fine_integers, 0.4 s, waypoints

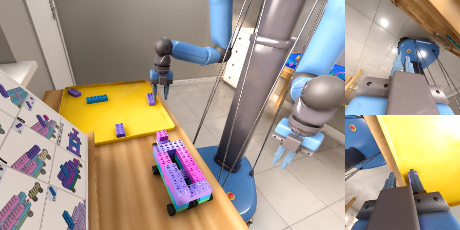R 276 -273 66, 4 0 -100, 85 -53 3, 41. L 292 261 94, 0 0 -100, 0 -100 0, 12. Base. Camera 773 262 472, -61 -55 -57, -70 71 7
27598,-27263,6621,27299,15192,537,4067,29172,26087,9384,31399,-33,-13,1170,0,0,0

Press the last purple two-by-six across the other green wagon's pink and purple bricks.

26712,-28457,5864,27482,15180,65,4067,29197,26084,9370,31401,-34,-18,1170,11,11,2
